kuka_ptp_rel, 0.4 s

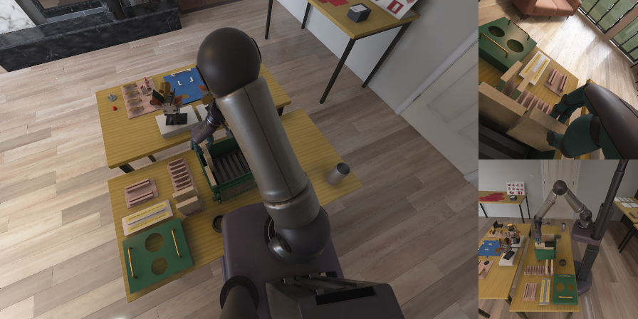R joints -28 47 -17 101 -114 -57 41, 442 225 278, 0 1 -100, -27 96 1, 14, tips 15 33 124, 24 61 126, 7 62 125, -10 42 56, -22 42 51. Torso joints 835. Base. Camera 7 146 982, 46 -7 -88, -14 -99 0

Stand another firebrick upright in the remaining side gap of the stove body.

PTP_REL {A1 -0.44, A2 2.02, A3 1.37, A4 -0.29, A5 2.32, A6 1.82, A7 -1.20}
GRIP(0.0)
SET_thumb({thumb_x 1.4, thumb_y 0.1, thumb_z -0.1})
